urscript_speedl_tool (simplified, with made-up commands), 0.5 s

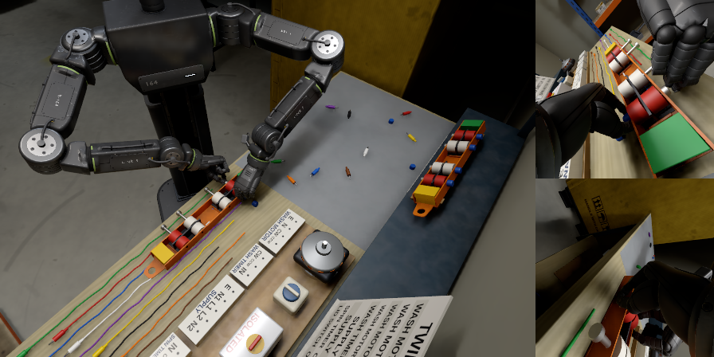R -133 859 653, 44 82 -36, 63 0 78, 0, tips 12 35 103, 15 44 106, 5 37 57, -9 35 51, -18 34 46. L -63 859 597, 1 100 0, 60 0 80, 4, tips 13 -28 104, 13 -52 105, 6 -38 53, -9 -36 47, -19 -35 43. Base. Camera 1748, 1 79 61, 100 -1 0

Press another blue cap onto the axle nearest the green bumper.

right: speedl(in_tool([0.013, 0.000, -0.010, 0.00, 0.00, 0.00]), a=5)
right: rq_move(254)
right: set_thumb([0.000, 0.000, 0.000])
right: set_index([0.000, 0.000, 0.000])
right: set_middle([0.000, 0.000, 0.000])
right: set_ring([0.000, 0.000, 0.000])
right: set_little([0.000, 0.000, 0.000])
left: speedl(in_tool([0.005, 0.000, 0.000, 0.00, 0.00, 0.00]), a=5)
left: rq_move(255)
left: set_thumb([-0.005, 0.037, 0.015])
left: set_index([-0.005, -0.035, 0.015])
left: set_middle([0.000, 0.000, 0.000])
left: set_ring([0.000, 0.000, 0.000])
left: set_little([0.000, 0.000, 0.000])
set_base([0.000, 0.000, 0.000])
